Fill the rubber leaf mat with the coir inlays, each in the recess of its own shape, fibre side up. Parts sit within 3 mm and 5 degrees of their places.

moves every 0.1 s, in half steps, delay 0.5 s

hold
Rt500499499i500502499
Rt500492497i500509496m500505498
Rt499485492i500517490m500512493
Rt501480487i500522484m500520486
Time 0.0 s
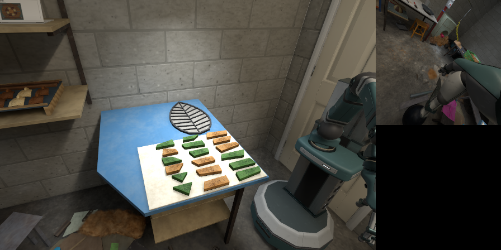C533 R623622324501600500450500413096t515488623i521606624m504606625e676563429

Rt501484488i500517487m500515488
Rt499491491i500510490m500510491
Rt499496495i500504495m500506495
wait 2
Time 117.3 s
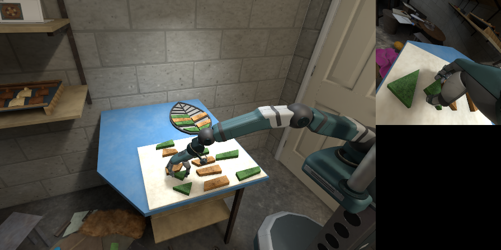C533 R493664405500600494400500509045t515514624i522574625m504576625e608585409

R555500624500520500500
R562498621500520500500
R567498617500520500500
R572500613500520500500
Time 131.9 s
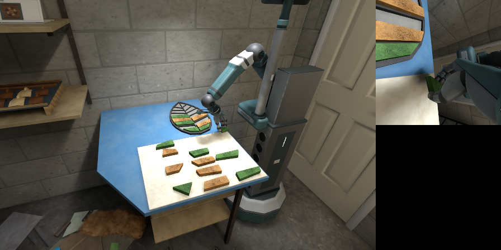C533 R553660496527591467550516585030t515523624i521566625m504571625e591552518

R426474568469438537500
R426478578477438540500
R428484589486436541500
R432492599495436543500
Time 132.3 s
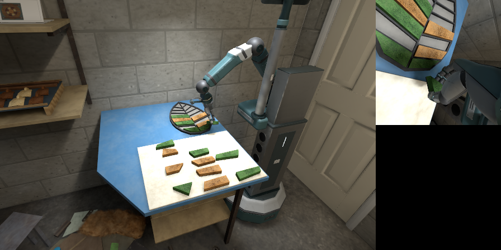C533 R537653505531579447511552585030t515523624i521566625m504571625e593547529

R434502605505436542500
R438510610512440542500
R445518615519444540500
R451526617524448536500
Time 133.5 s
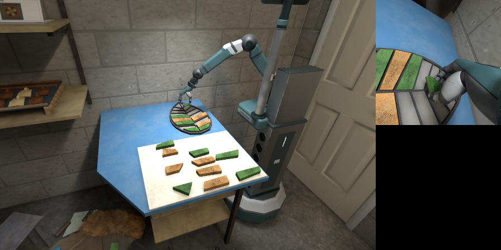C533 R498656570513599498403513520030t515523624i521566625m504571625e590548554

R499528529512494504500
hold
R501502503
hold
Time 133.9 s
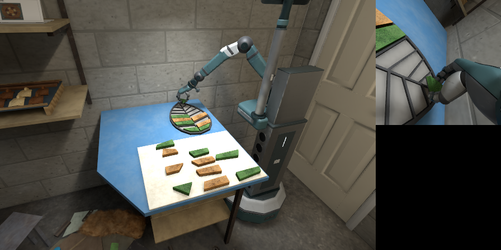C533 R495660591499597524400499501030t515523624i521566625m504571625e588551560

hold
hold
R502510501
R502520501500502500500
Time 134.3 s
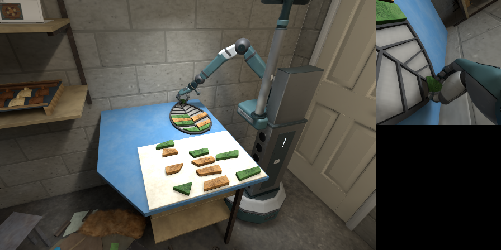C533 R494665596496595531400497496030t515523624i521566625m504571625e586554564

R500526500
R500522500t499507499i500497499m500496499
R500512500500500500500t500502500i500499500m500498500
Rt500499500i500501500m500501500
Rt500497500i500503500m500503500
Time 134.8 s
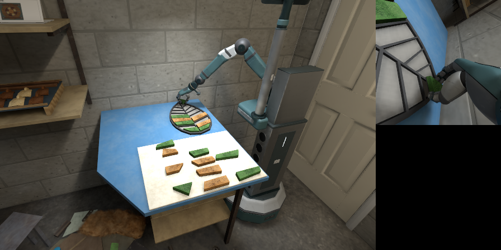C533 R494667597496595531400497497030t515523624i521566625m504571625e585555564

Rt500495500i500505500m500505500
hold
Rt500498500i500505500m500502500
Ri500504500
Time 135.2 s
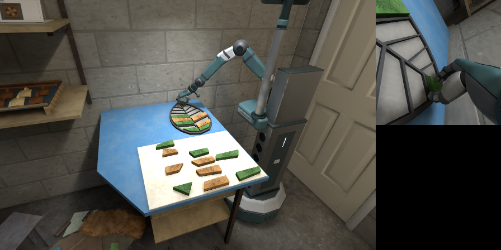C533 R494670597496595530400497497032t515522624i521566625m504572626e583557564

R500498500i500504500
R500490500
R500480500
R500470500
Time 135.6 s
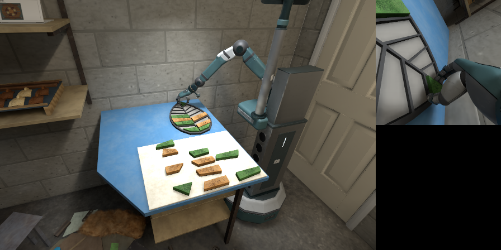C533 R494670597496595530400497497041t515517624i521572625m504576626e583557564

R500466500
R500470500
R501478498
R500488500
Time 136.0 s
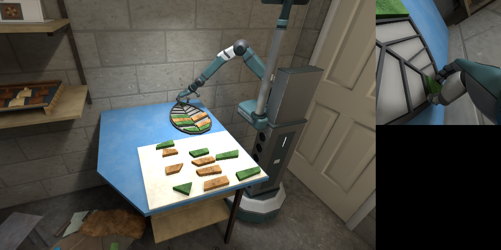C533 R494668597496595530400497497043t515517624i521576625m504576626e584556564

hold
hold
hold
B499500500
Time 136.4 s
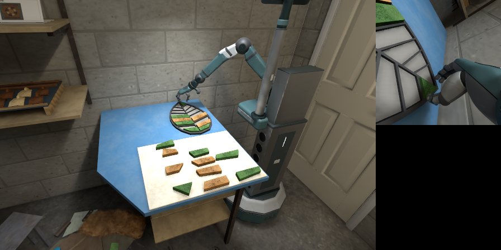C533 R494662597496595530400497497043t515517624i521576625m504576626e587553563

B490500500
B475500500
B460500500
B451500500
B449500499
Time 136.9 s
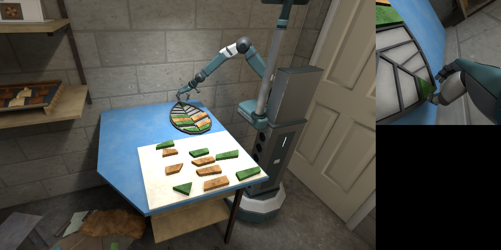C533 R494661597496595530400497497043t515517624i521576625m504576626e587553563

B456500499
B470500499
hold
hold
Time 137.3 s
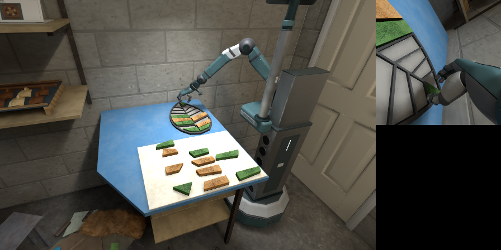C533 R499661583496595530400497497043t515517624i521576625m504576626e592553549

hold
hold
hold
hold
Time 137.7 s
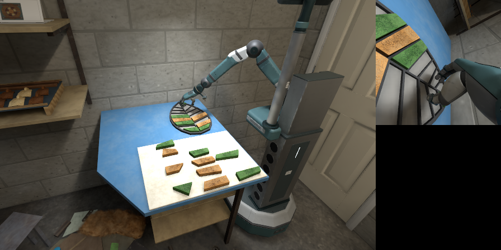C533 R503661570496595531400497497043t515517624i521576625m504576626e596553537

R499500497t500499500i500501500m500501499
R494500477500496500500t500487500i500513500m500513499
R488500450497494501500t500476500i500525501m500525500
R483500420496490499500t500470497i500531496m500531498
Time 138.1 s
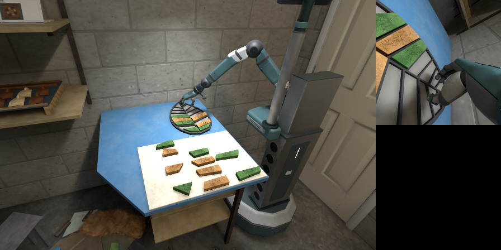C533 R503661571496595530400497497043t515517624i521576625m504576626e596553537

R481500397496486499500t500477495i500523494m500524496
R483500384496484499500t500486495i500511495
R486500376494484498500
R490500371494484498500
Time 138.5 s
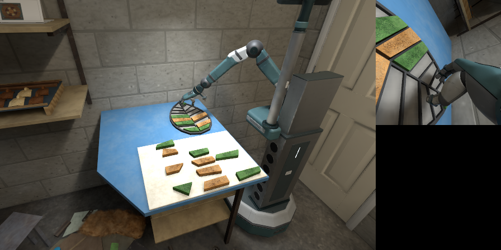C533 R502662566495595530400497495069t515505625i521590626m504589625e596552536

R494502369494482498500
R501502369494482498500
R508500369494484498500
R514500371494484498500
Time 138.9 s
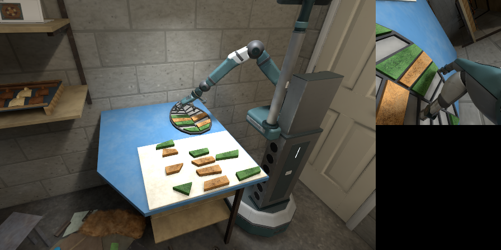C533 R498662543493596526401497484096t515482620i521608623m504613622e594552527

R519500372494482498500
R524502371495482497500
R530502372495482497500
R536500374495484497500
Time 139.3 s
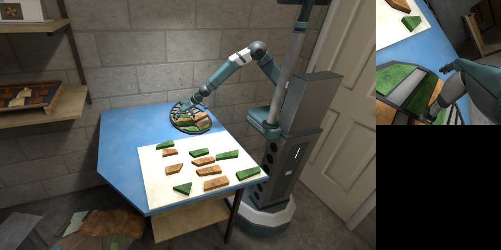C533 R498662517492597521404498472096t515481619i521609623m504613622e594551518

R541500375493484495500
R547500377495484497500
R551500382495482497500
R552500390495484497500
